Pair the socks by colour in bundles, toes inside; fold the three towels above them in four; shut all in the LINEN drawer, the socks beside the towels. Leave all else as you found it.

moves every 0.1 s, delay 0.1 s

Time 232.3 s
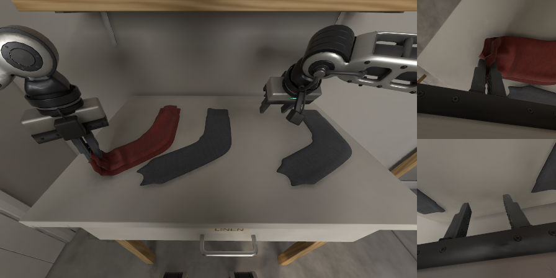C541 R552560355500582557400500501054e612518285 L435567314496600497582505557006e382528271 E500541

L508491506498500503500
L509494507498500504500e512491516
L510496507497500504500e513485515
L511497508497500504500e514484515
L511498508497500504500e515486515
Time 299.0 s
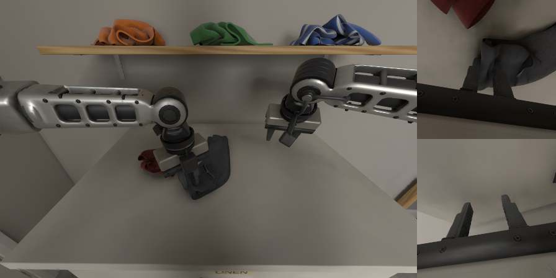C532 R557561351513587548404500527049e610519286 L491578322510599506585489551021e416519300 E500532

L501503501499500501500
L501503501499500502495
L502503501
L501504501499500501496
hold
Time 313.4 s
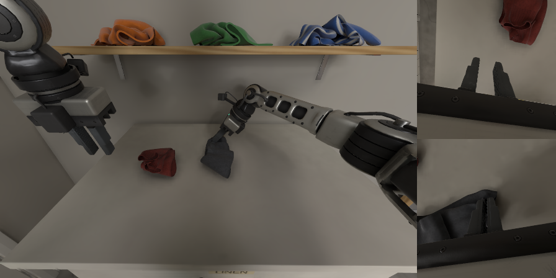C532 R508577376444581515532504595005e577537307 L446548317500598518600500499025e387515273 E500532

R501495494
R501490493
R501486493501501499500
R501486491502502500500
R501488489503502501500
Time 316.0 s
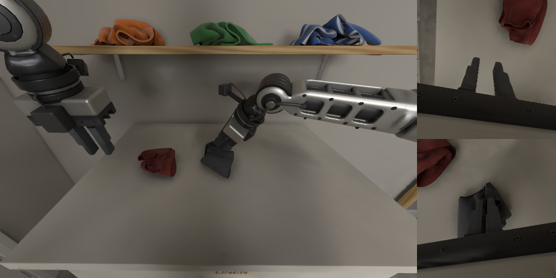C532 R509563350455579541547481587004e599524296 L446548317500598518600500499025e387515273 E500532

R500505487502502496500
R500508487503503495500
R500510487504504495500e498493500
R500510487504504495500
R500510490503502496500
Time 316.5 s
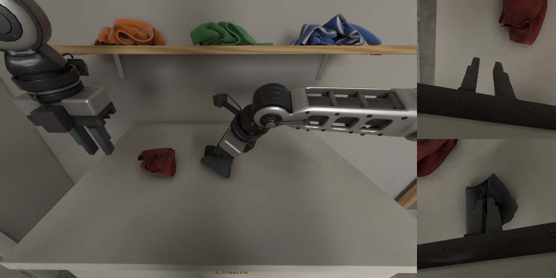C532 R509567343464580549550472582004e599521295 L446548317500598518600500499025e387515273 E500532

R500510493501501497500
R499510494501501497500
R499510494501501497500
hold
hold
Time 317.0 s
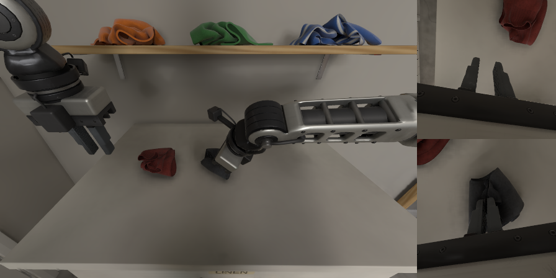C532 R509572339470580552550467580004e596521297 L446547317500598518600500499025e387515273 E500532

R500501500
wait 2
R500501500500500500517
hold
R500500500
hold
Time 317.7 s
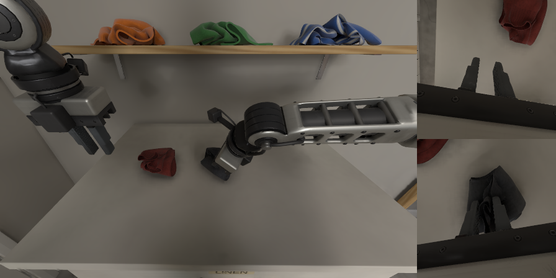C532 R509572339470580552550467580021e596522297 L446547317500598518600500499025e387515273 E500532

hold
hold
R505491491500499500500
R509481483499496500500
R508478482496492498500
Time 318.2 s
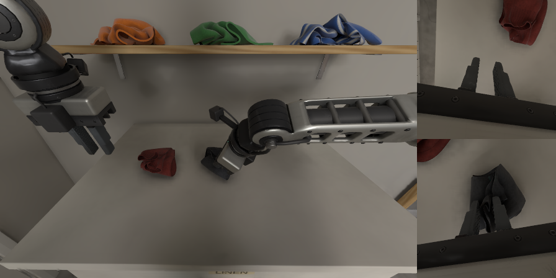C532 R511569336469580551549467581021e598521296 L446548317500598518600500499025e387515273 E500532

R506480485494488497500
R505481487493486497500
R507481487493485497500
R513486488495485495500
R520493491497485492500
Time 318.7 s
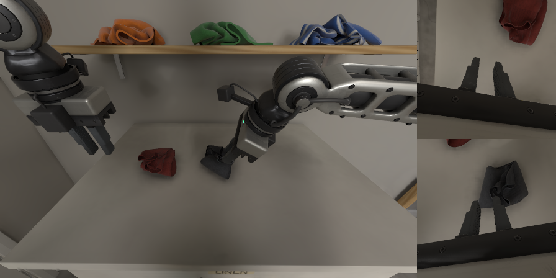C532 R515558328463587534525475593021e604517290 L446548317500598518600500499025e387515273 E500532

R524495492499485491500
R525495492499485491500e510496489
R525495493499485490500
R525495493499485490500
R524495493498485491500
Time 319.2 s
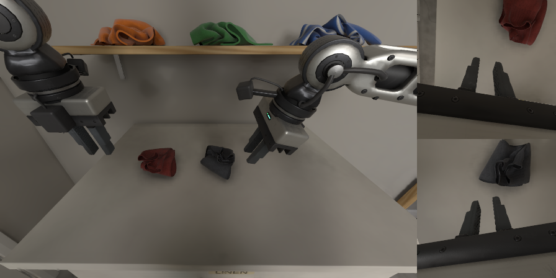C532 R528555323471593522493475597021e609516285 L446548317500598518600500499025e387515273 E500532

R524494493498486491500
R525494493499486491500
R525495493499485491500
R525495493499485490500
R525494493499485490500
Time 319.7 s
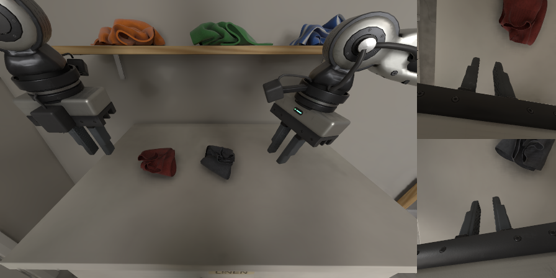C532 R542552319482598513462481591021e613516280 L446548317500598518600500499025e387515273 E500532

R525494493498485491500
R525495493498486491500
R525494494499486491500
R525494494499485490500e505496491
R525494494499485490500
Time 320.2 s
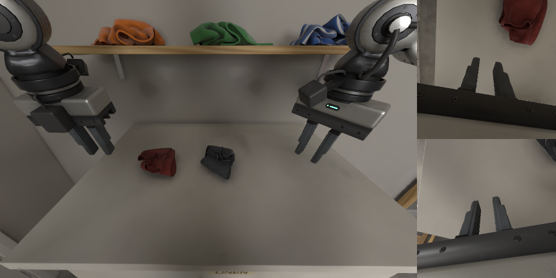C532 R556549316497600508436492576021e616516276 L446548317500598518600500499025e387515273 E500532

R523494494499487491500
R515497496499492495500
hold
R500500500
hold
hold
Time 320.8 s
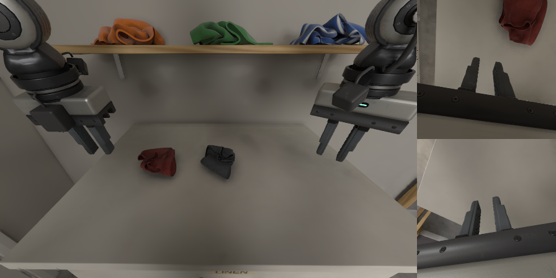C532 R564547314506600506424500565021e618515273 L446547317500598518600500499025e387515273 E500532

R500497500 L500498500e500494498
R500493500e500492500 L500493500e500490498
R500489500e500488500 L500488500e500488500
R500485500e500484500 L500485500e500484500
R500481500e500481500 L500481500e500481500
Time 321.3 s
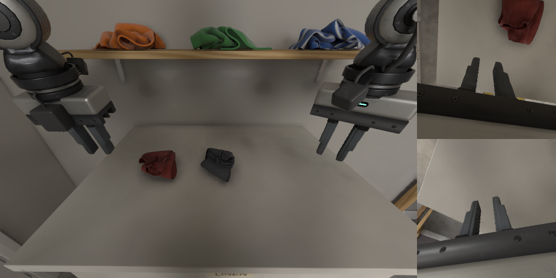C532 R564547314506600506424500565021e618515273 L446547317500598518600500499025e387515272 E500532

R500476500e499479501 L500476499e501479500
R500476500e499479501 L500476500e501479501
R500477500e499478501 L500477500e501479501
R500478500e500478500 L500478500e500478500
R500479500e500478500 L500479500e500478500
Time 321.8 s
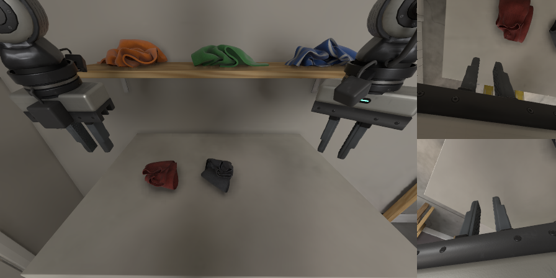C532 R564545314506600506424500565021e618515273 L446546317500598518600500499025e387515273 E500532

R500478500e500478500 L500478500e500478500
R500478500e499478500 L500478500e500478500
R499480500e500479500 L500479500e500479500
R500480500e500479500 L500480500e500479500
R500479500e500479500 L500479501e500479500
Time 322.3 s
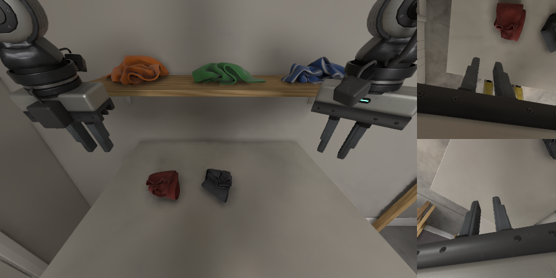C532 R564545314506600506424500565021e618515273 L446546317500598518600500499025e387515273 E500532

R500480500e500480500 L500480500e500480500
R500480500e500480500 L500480500e500480500
R500479500e500479500 L500479500e500479500
R500478500e500479500 L500478500e500479500
R500479500e500479500 L500479500e500479500
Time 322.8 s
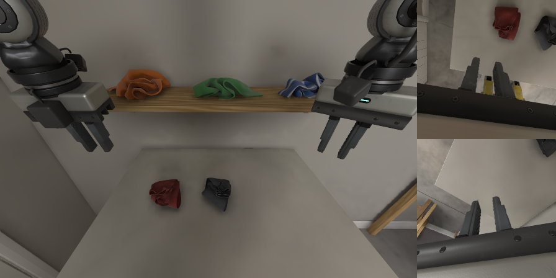C532 R564545313506600506424500565021e618515273 L446546317500598518600500499025e387515273 E500532

R500480500e500479500 L500480500e500479500
R500480500e500479500 L500480500e500479500
R500480500e500479500 L500480500e500479500
R500479500e500479500 L500479500e500479500
R500479500e500479500 L500479500e500479500
